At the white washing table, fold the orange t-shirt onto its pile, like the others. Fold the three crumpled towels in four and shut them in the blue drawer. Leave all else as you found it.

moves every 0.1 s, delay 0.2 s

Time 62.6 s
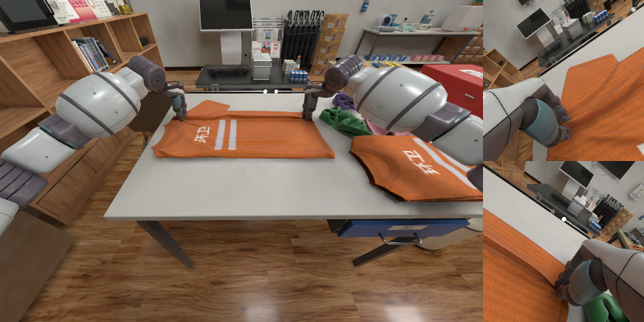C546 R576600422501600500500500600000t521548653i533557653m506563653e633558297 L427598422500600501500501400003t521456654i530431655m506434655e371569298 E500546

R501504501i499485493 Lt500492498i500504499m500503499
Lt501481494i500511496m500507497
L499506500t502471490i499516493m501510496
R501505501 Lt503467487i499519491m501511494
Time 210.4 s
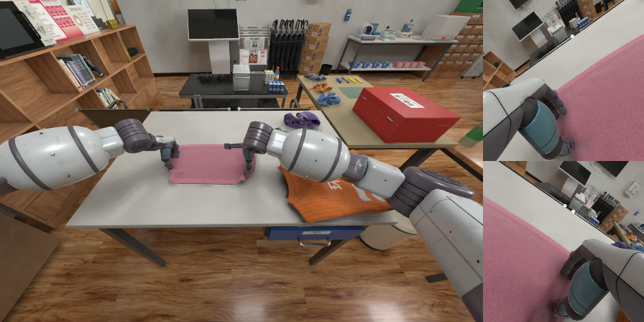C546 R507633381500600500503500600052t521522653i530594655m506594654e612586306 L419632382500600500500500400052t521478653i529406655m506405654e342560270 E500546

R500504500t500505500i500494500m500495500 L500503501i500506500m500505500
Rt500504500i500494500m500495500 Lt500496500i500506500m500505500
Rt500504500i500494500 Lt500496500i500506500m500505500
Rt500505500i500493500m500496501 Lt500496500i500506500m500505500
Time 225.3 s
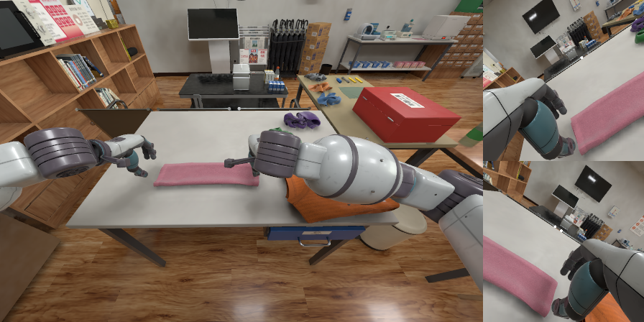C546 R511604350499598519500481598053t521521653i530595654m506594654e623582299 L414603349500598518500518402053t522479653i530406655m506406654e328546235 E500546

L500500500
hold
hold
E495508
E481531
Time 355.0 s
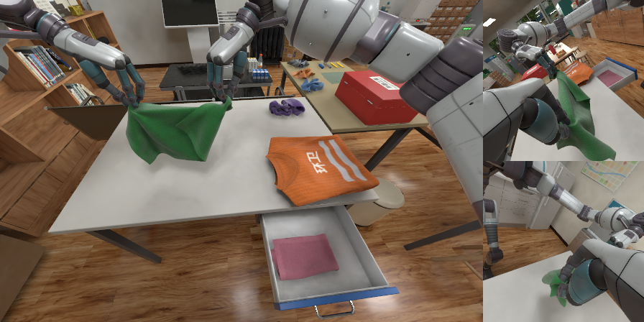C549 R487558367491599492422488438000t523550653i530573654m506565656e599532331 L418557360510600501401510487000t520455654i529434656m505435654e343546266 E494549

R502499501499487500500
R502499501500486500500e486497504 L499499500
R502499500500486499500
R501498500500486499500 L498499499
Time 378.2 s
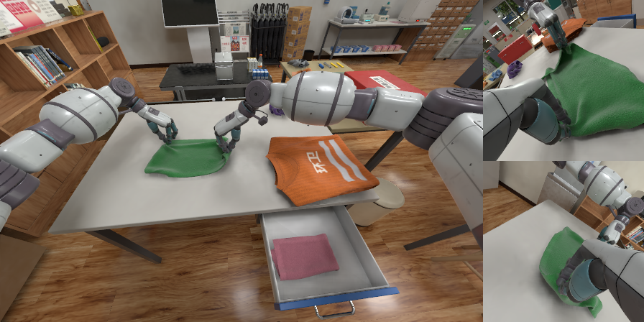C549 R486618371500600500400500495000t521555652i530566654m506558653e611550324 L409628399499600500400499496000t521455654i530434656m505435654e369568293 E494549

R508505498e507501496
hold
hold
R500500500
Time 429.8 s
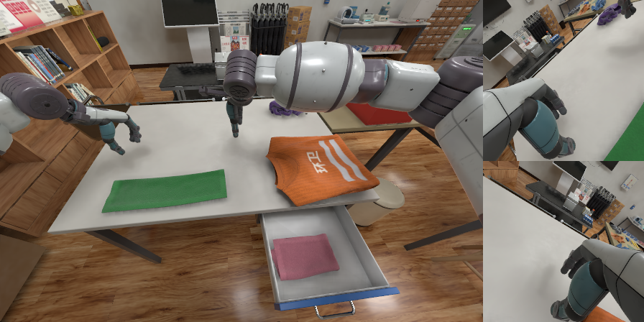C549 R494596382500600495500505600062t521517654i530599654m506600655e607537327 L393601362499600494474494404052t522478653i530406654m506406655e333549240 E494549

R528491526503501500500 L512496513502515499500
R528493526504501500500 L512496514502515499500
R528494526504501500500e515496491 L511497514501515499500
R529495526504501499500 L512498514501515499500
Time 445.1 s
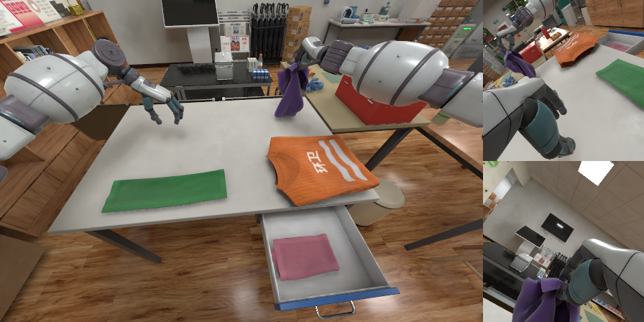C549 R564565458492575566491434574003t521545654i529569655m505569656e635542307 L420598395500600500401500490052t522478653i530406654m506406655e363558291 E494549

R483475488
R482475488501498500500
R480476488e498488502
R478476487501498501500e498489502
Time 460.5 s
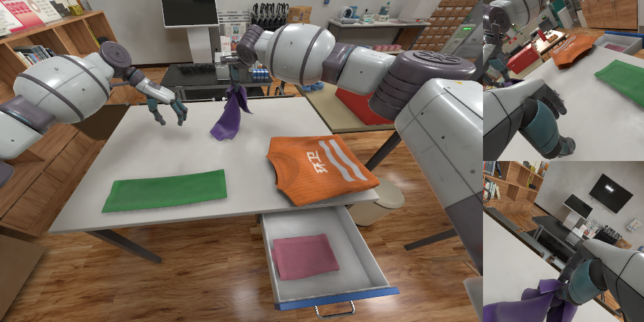C549 R491587447495598517473482595001t521546654i529568655m505567655e587537335 L425600395501600500400501496052t522478653i530406654m506406655e365558293 E494549

L531511500500510498500e518506515
L531512500500510499500e518504514
R500500500 L531512501500510499500e520504515
L531513501500510498500
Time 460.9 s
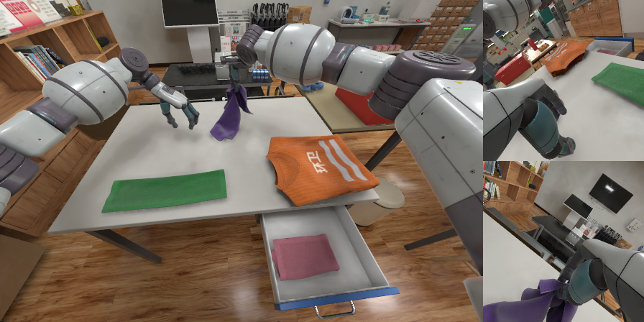C549 R491587447495598517473482595001t521546654i529568655m505567655e587537335 L436604395503600500400503509052t522478653i530406654m506406655e371562298 E494549

L530513502500510498500
L529513503499510499500
L529513503499509499500
L530514504499509498500
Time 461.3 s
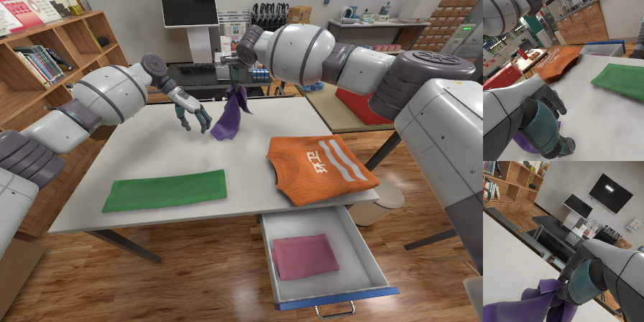C549 R491587447495598517473482595001t521546654i529568655m505567655e587537335 L449609396505600499403505523052t522478653i530406654m506406655e380564304 E494549

L529514504500508498500e526504515
L529514506500508499500e528502515
L528515506500508499500e530502515
L529516506499508499500
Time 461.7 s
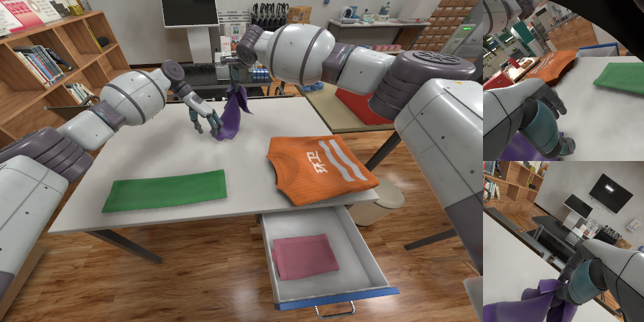C549 R491587447495598517473482595001t521546654i529568655m505567655e587537335 L461615397507600497407508535052t522478653i530406654m506406655e391567310 E494549

L526514506500508499500
L522512506500507499500
L516510505500505499500
L511507503500503499500
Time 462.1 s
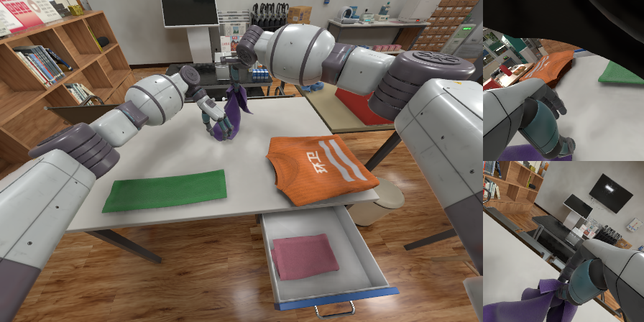C549 R491587447495598517473482595001t521546654i529568655m505567655e587537335 L472621400508600495412510546052t522478653i530406654m506406655e404568316 E494549

L506503502
hold
hold
hold
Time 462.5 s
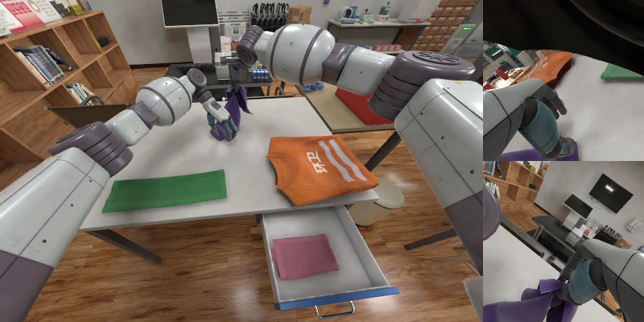C549 R491587447495598517473482595001t521546654i529568655m505567655e587537335 L476623401509599495413511549052t522478653i530406654m506406655e411569318 E494549

R499501499 L500501500
R498501498 L500503501
R497502496499500500500 L501505503
R496503495 L501506503
R494504494 L501506504
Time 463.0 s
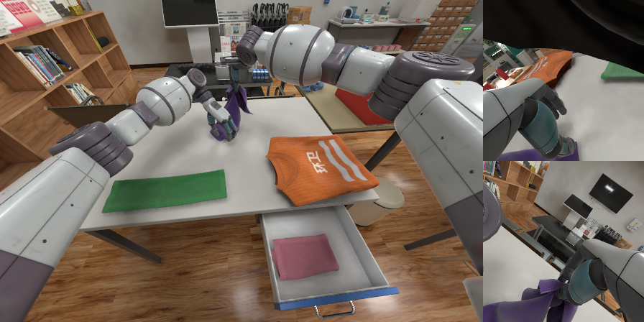C549 R491588446495598517473482595001t521546654i529568655m505567655e587538335 L476624401509599495413511549052t522478653i530406654m506406655e411569319 E494549

R494504494 L501507504
R494504494 L502507504
R495504495 L501507504
R496503496 L501505503
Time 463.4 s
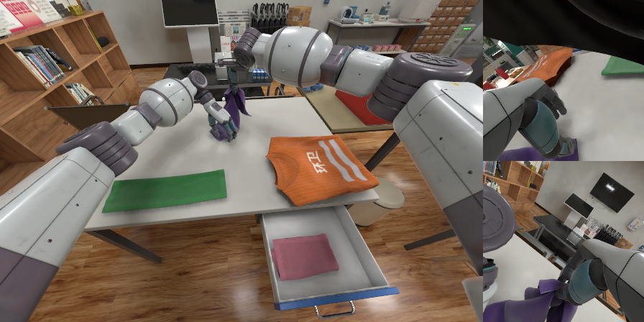C549 R489589444495599516473483595001t521546654i529568655m505567655e587538335 L476626403509599495413511549052t522478653i530406654m506406655e414569319 E494549

R497501497 L500503502
R498500498 L500501501
hold
hold
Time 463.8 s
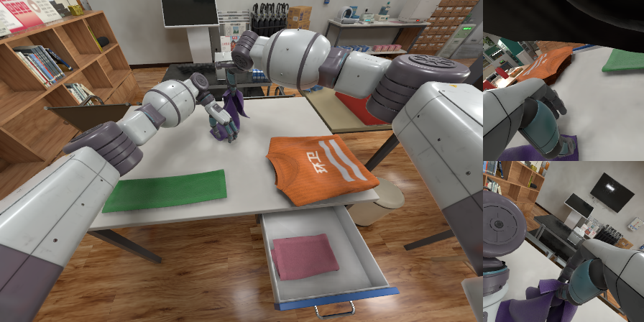C549 R487590442495599516473483595001t521546654i529568655m505567655e587539335 L477629404509599495413511549052t522478653i530406654m506406655e417570320 E494549

hold
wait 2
R500500500500501500500 L500501500
L500502500
hold
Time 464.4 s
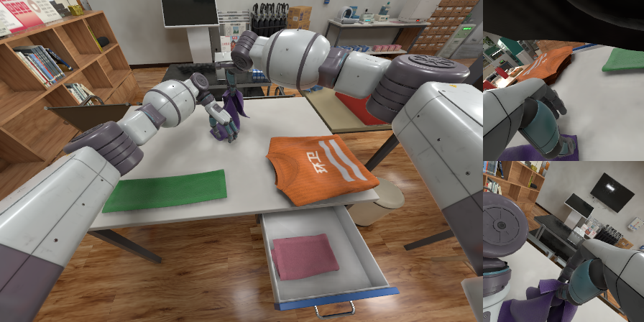C549 R487590442495599516473483595001t521546654i529568655m505567655e586539335 L477629404509599495413511549052t522478653i530406654m506406655e417570320 E494549

L500502500
L500502500
L500503500
L500502500
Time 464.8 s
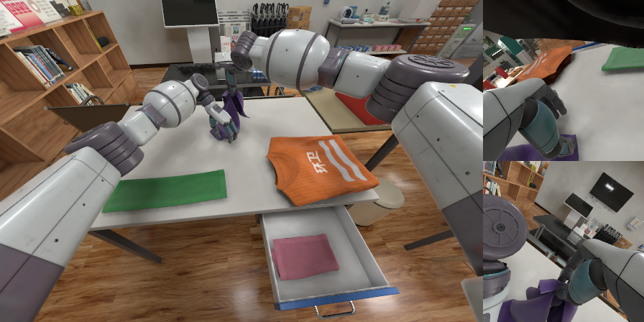C549 R487590442495599516474483595001t521546654i529568655m505567655e586539335 L477629404509599495413511549052t522478653i530406654m506406655e417570320 E494549

L500503500
hold
hold
L501502499500500500500
Lt500501500
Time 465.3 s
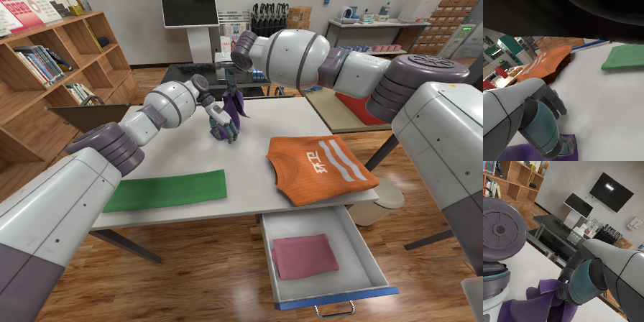C549 R487590442495599517474483595001t521546654i529568655m505567655e586539335 L477630404509599495413510549052t521478653i530406654m506406655e418570320 E494549

L500502500
hold
hold
hold
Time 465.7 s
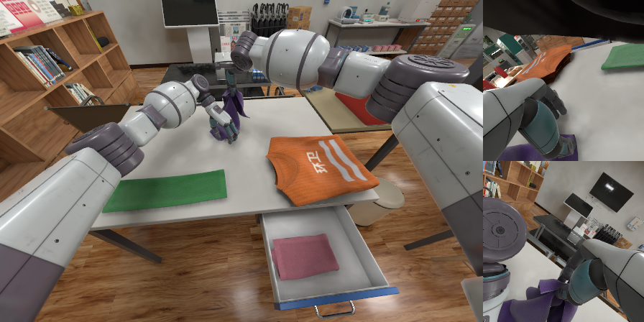C549 R487590442495599516474483595001t521546654i529568655m505567655e586539335 L477630404509600495413510549052t521478653i530406654m506406655e417570320 E494549

L499502499
L498502498
L496502497
L494502495
R500500500 L492502494
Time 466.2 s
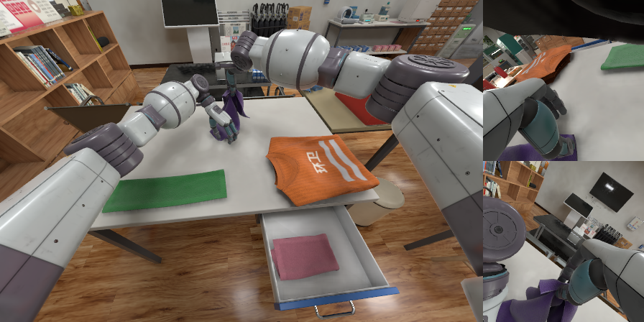C549 R487590442495599516474483595001t521546654i529568655m505567655e586539335 L477630404509600495413510549052t521478653i530406654m506406655e417571320 E494549

L492503494
L492503494
L491503494
L491503494t502501500
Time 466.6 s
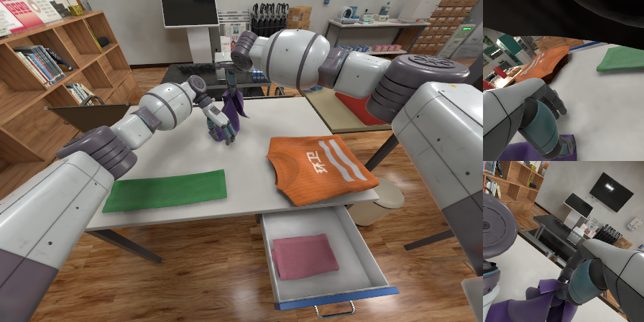C549 R487590442495599517474483595001t521546654i529568655m505567655e586539335 L474630402509600495413510549052t520478653i530406654m506406655e413572318 E494549

L492503494
L492503494t503502500
L491503494
L492503494
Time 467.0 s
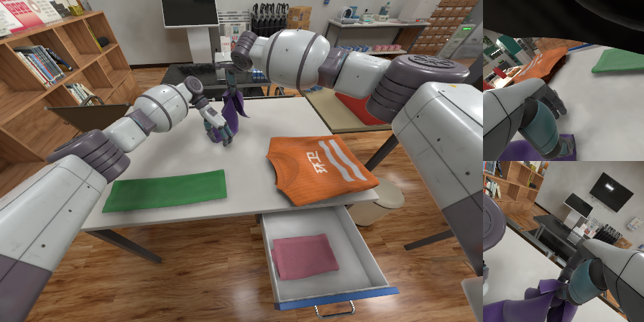C549 R487590442495599516474483595001t521546654i529568655m505567655e586539335 L471630399509600496413510549051t520477653i530406654m506406655e408573316 E494549

L491503494
L491503494499500499500t503503501
L492503494
L493503494
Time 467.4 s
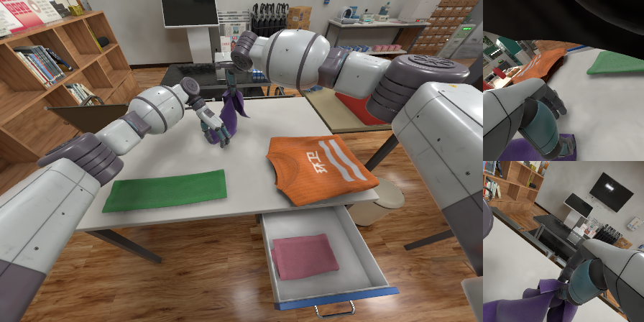C549 R487590442495599516474483595001t521546654i529568655m505567655e586539335 L467630397509600496413510549051t521478653i530406654m506406655e404574314 E494549

L493504495
L494503496
hold
L498503499
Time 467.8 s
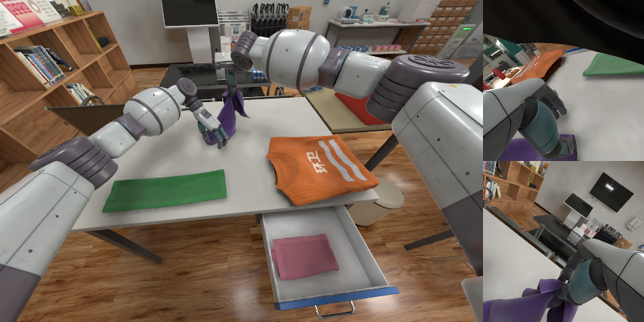C549 R487590442495599517474483595001t521546654i529568655m505567655e586539335 L465630395509600496414510549052t521478653i530406654m506406655e400575313 E494549

hold
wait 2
L500503500499498499500
L500503500499496499500
L500503501499493499500
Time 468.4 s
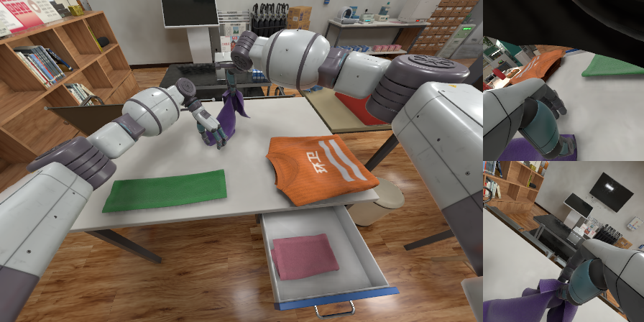C549 R487590442495599517474483595001t521546654i529568655m505567655e586539335 L464630395509599495413510549052t522478653i530406654m506406655e400575312 E494549

L500503502499491499500
L500503502499489499500
L500503503499488498500t501502500
L500503503499487498500
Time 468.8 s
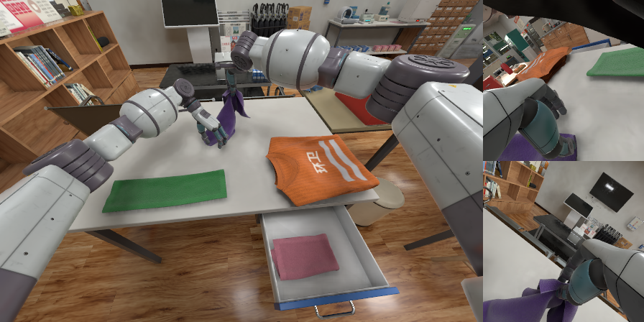C549 R487590442495599516474483595001t521546654i529568655m505567655e586539335 L465630396510599496409511540052t522479653i530406654m506406655e398576311 E494549

L500503503499487498500
L500503503499487499500
L500503503499487499500
L500503503500487499500e486503491
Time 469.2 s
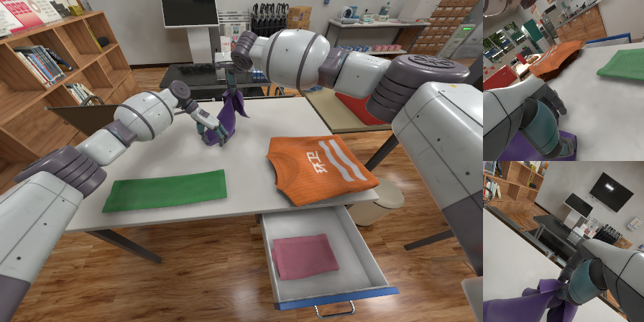C549 R487590442495599516474483595001t521546654i529568655m505567655e586539335 L465630397512599497404512524053t522479653i530406654m506406655e394578308 E494549

L500503503500487499500t501501501
L500503502500488499500
L500503502500490499500
L500503502500492499500
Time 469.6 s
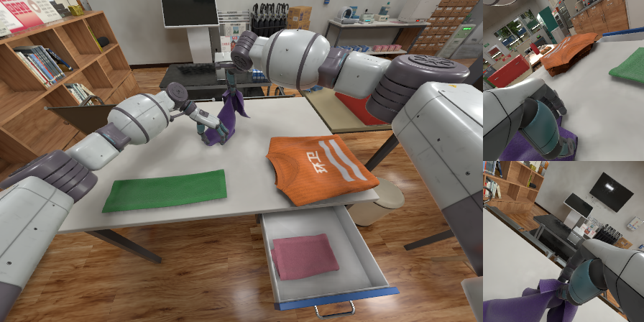C549 R487590442495599516474483595001t521546654i529568655m505567655e586539335 L465630399512599499401512506053t521479653i530406654m506406655e389579305 E494549

L500503501500495499500
L500504500500497499500t502501500
hold
hold
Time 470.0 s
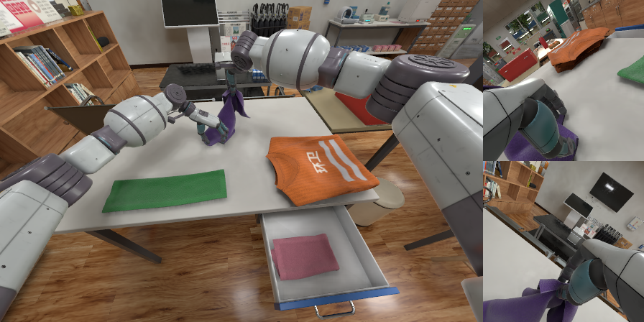C549 R487590442495599516474483595001t521546654i529568655m505567655e586539335 L465630399512599500401512497053t521479654i530406654m506406655e386580302 E494549

L500504499499500501500t502500500
L500505499499501503500
L501505499500502504500
L501505499500502505500
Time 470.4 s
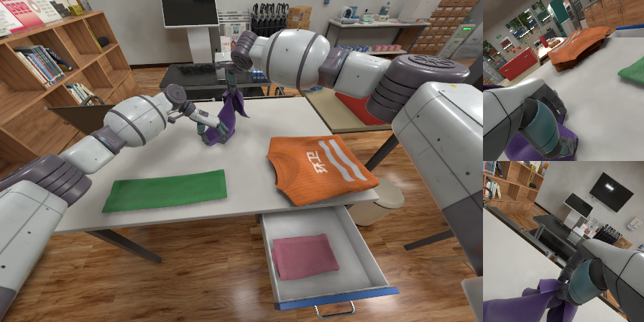C549 R487590442495599517474483595001t521546654i529568655m505567655e586539335 L465630399511599500401511497052t521478653i530406654m506406655e386580302 E494549

L502505499500501505500
L502505499499501504500
L501504499
hold
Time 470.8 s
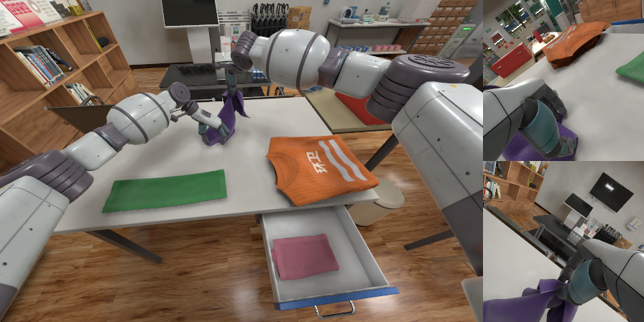C549 R487590442495599517474483595001t521546654i529568655m505567655e586539335 L466631399504600500400504499052t522478653i530406654m506406654e387578304 E494549

L500503499500500500500m499500500
hold
Lt501502500
hold
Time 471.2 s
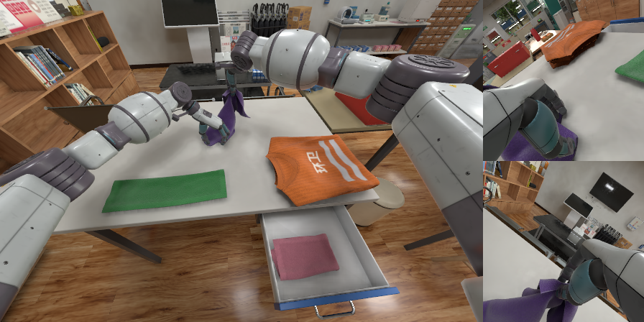C549 R487590442495599516474483595001t521546654i529568655m505567655e586539335 L466631399502600500400502499052t522478653i530406654m506406654e388577305 E494549

Lm500499500
L499504500
hold
hold
L500504499
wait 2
Lt501504500i500498500m501498500
Lt501509500i500494500m501493500
Lt501514500i500491500m501488500
Lt501518500i500489500m500484500
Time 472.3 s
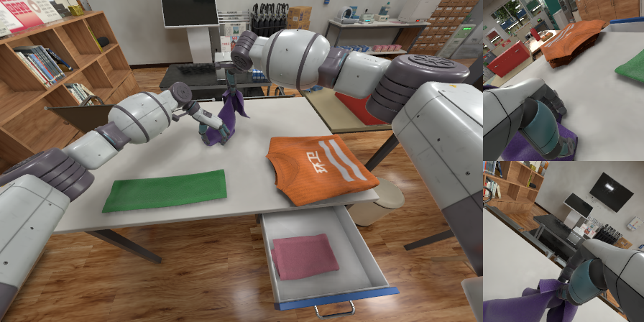C549 R487590442495599517474483595001t521546654i529568655m505567655e586539335 L466631399502600500400502499053t521479653i530405654m506405654e388577305 E494549

Lt501520499i500489500m500483500
Lt501521499i500489500m500482500
L500504500t501520498i500489500m500482499
L500504500t501518497i500489500m500483498
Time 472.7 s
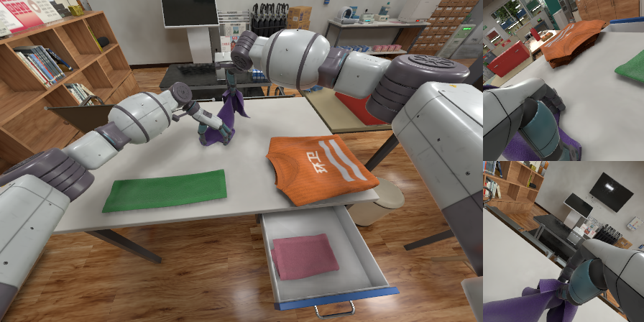C549 R487590442495599517474483595001t521546654i529568655m505567655e586539335 L466631399502600500400502499087t522497653i530392655m506387654e388577305 E494549

Lt500516496i500489500m500484498
Lt500513496m500486498
L500503500t500509496i500491499m500488499
Lt500504498i500495499m500493500
